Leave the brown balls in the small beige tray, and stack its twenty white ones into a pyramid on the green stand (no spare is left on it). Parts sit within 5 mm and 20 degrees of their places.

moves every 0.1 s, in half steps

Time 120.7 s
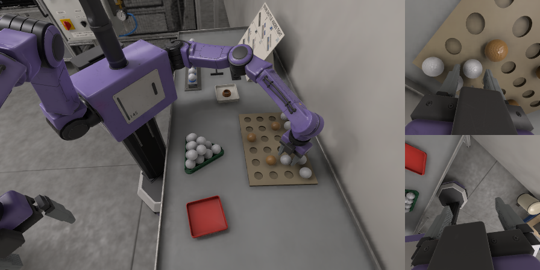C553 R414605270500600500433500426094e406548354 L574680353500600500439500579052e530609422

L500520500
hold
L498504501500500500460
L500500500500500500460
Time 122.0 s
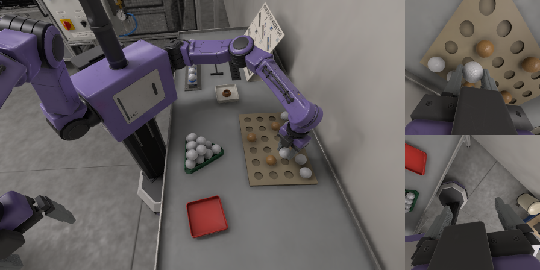C553 R414605270500600500433500426094e406548354 L568668354501600499446501584041e531602429

L370462527503530501500
L362474528501530502500e503462562
L358482530502530504500e502472554
L358484530501528502500e499476546
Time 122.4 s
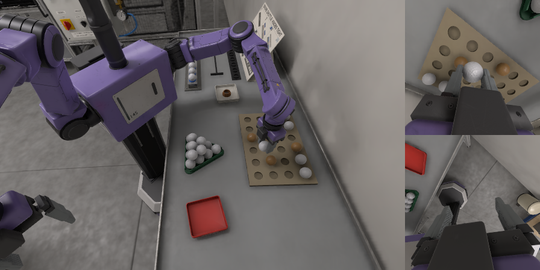C553 R413605270500600500433500426094e406548354 L547662358501600499460501592041e532594440

L358484530501528502500e496476537
L358486530501530502500e495478524
L357488528501530502500e494478516
L357494528501530502500e493480505
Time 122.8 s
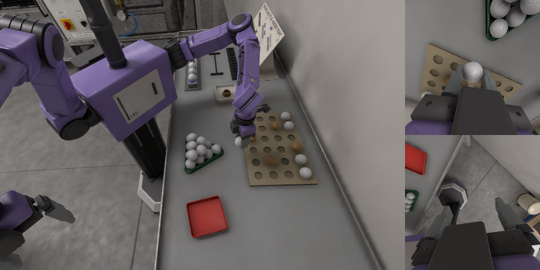C553 R413604271500600500433500426094e406548354 L524660363501600499476501597041e531591445

L362500528501530502500e492482497
L371502529503528501500e493484490
L392504523503526501500
L416504517501522502500
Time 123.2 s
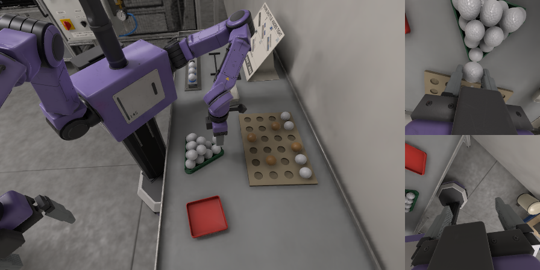C553 R413605270500600500433500426094e406548354 L503660367501600500491500600041e530588444

L449504509
L474502505
hold
hold
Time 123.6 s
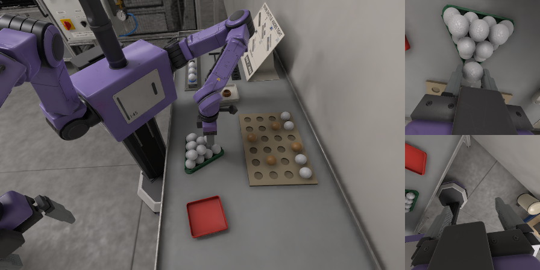C553 R413605270500600500433500426094e406548354 L496661368500600500498500600041e529587443

hold
L500500500
L502514499
L504540498
L504558500
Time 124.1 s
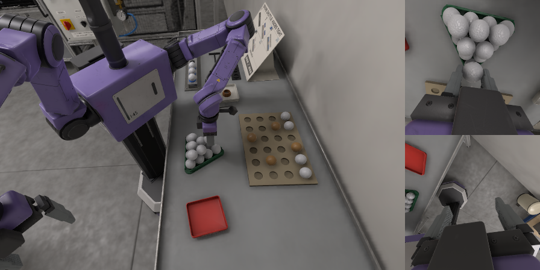C553 R413605270500600500433500426094e406548354 L496662368500600500498500600041e530588443

L504562500
L503550501
L500534500
L500518500
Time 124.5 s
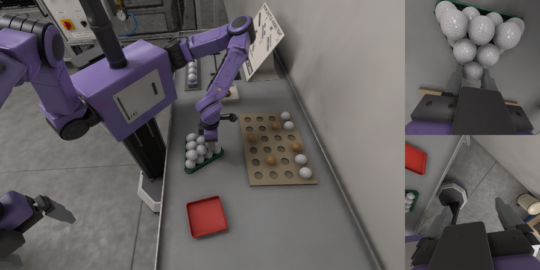C553 R414605270500600500433500426094e406548354 L497671368500600500498500600041e531592441

hold
L500504500500500500511
hold
hold
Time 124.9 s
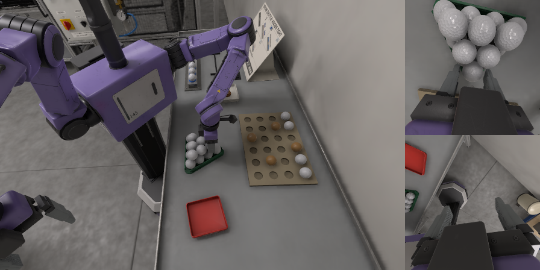C553 R413605270500600500433500426094e406548354 L497673368500600500498500600052e531592440

hold
L500486500e500500504
L500460500e496488511
L514438507500494500500e494478527
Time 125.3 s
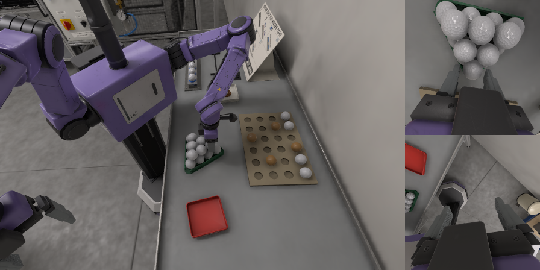C553 R414605270500600500433500426094e406548354 L497669368500600500497500600052e531592441

L537430521500480500500e495474548
L568444536500468500500e499484572
L597470547500460500500e502500584
L614498555500458500500e505522585
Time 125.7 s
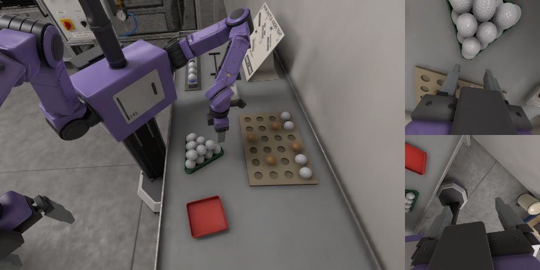C553 R413605270500600500433500426094e406548354 L508661373500600499480501598052e531589451

L624514559502458499500
L625520561502458499500
L625522561502458499500
L625522561502458499500
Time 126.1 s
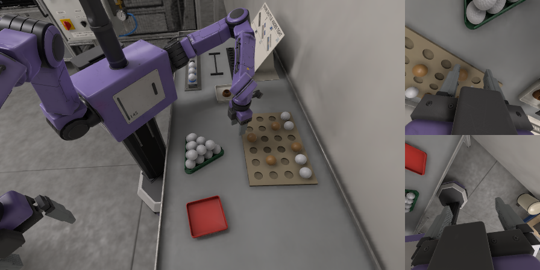C553 R413605270500600500433500426094e406548354 L528664383500600500458500591052e531594465

L625524561502458499500e496534556
L626522563500458500500
L626524563500458500500
L626524563501458497500
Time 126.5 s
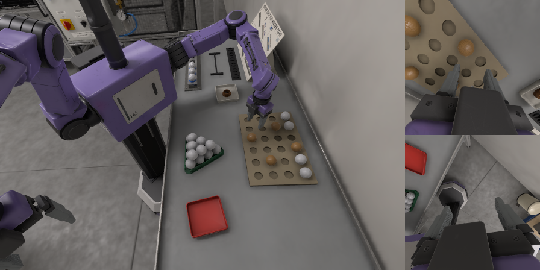C553 R414605271500600500433500426094e406548354 L549668393499600500438500578052e530599473

L625522561501458497500
L625520561501458497500
L625518561502458499500e502516504
L624518559502458499500
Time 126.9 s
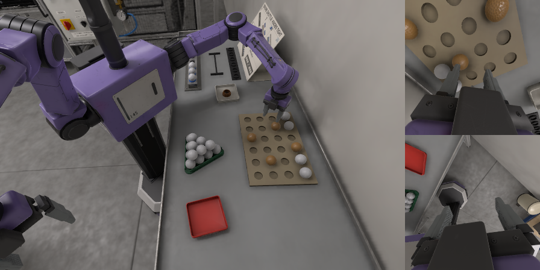C553 R413605270500600500433500426094e406548354 L569671403499600500421500561052e530601476

L619516557502458499500
L605512550499460498500
L586508541499466498500
L558504527499474498500
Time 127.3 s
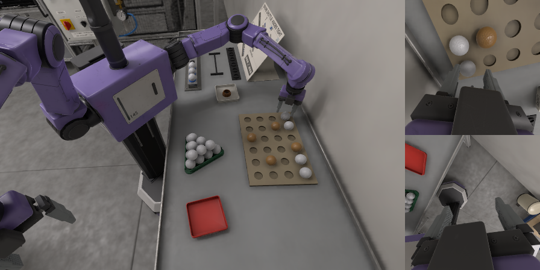C553 R414605270500600500433500426094e406548354 L586673411499600500410499543052e531603473

L532502514
L513500505501494497500
hold
hold
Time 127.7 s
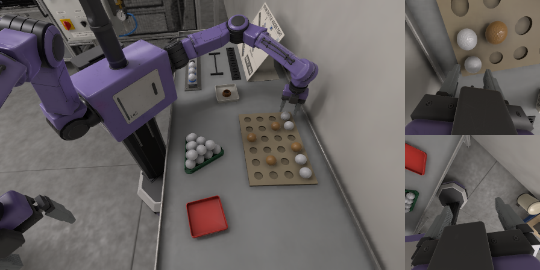C553 R413605270500600500433500426094e406548354 L589673412500600500408500539052e531603472

hold
L499522498
L497542499
L497552499
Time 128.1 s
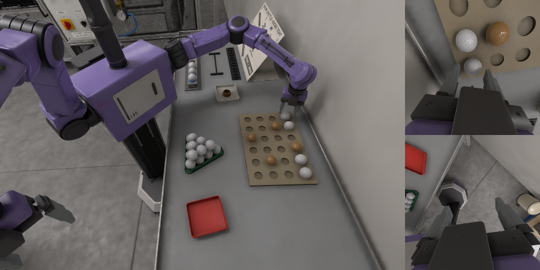C553 R413605270500600500433500426094e406548354 L588677412500600500408500539052e532603471

L498546501
L500532500
L498520501
L500510500
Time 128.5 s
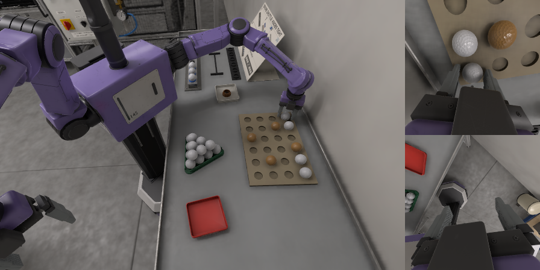C553 R414605270500600500433500426094e406548354 L588682412500600500408500539052e532605470

L500504500500500500460
L500500500500500500460
L500498500500500500460
L500496500
L500492500
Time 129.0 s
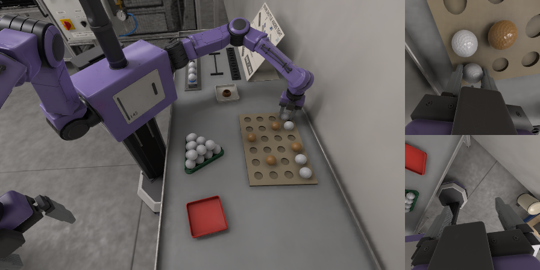C553 R414605270500600500433500426094e406548354 L588683412500600500408500539041e532605470

L500468500e497496508
L495440498500498500500e492490517
L478414490500490500500
L454404479500480500500
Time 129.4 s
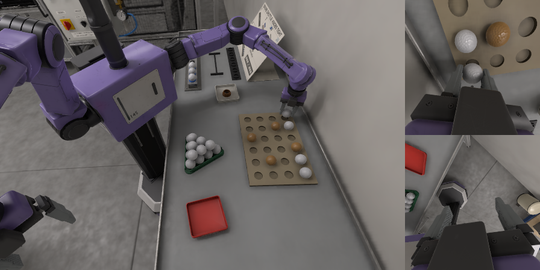C553 R414605270500600500433500426094e406548354 L588675412500600500407500537041e531604472

L420416463500474500500
L393436451500470500500
L375458444501468502500
L366470439501468502500e492476506
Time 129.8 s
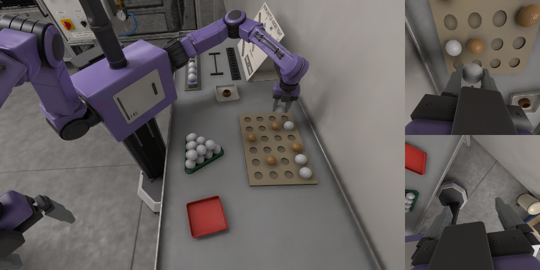C553 R413605270500600500433500426094e406548354 L573663405501600500403501522041e529598476

L363476438501468502500e495478498
L362478439499470503500e496472486
L362478439499470503500e497464477
L362478439499468503500e496456467
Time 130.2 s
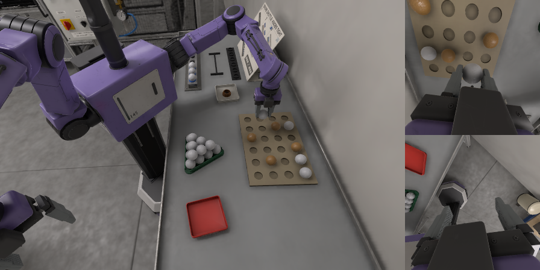C553 R414605270500600500433500426094e406548354 L551659395501600500400501505041e528594475

L362478439501468502500e496450456
L362480439501468502500e494446446
L362480439501468502500e490442437
L363478438499468503500e484438428
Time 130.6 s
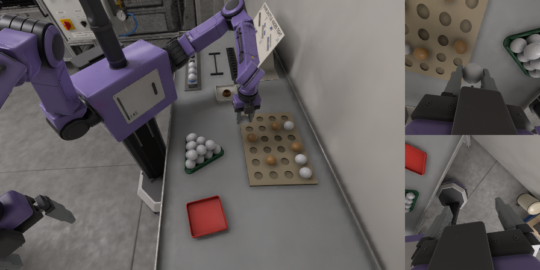C553 R414605270500600500433500426094e406548354 L529656385501600500401501487041e527585467

L363478436499468503500e479436422
L361478437499468503500e473434414
L362484439499468503500e466438408
L362488439499468503500e457440403
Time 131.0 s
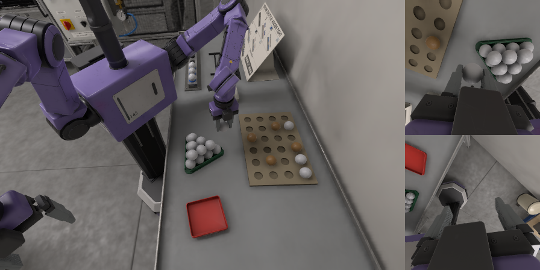C553 R413604270500600500433500426094e406548354 L507652374501600500405501469041e523575453

L367496441499470503500e453448403
L375500444498470501500e449454404
L394504453498474501500e453466418
L417504465498478501500e461476436
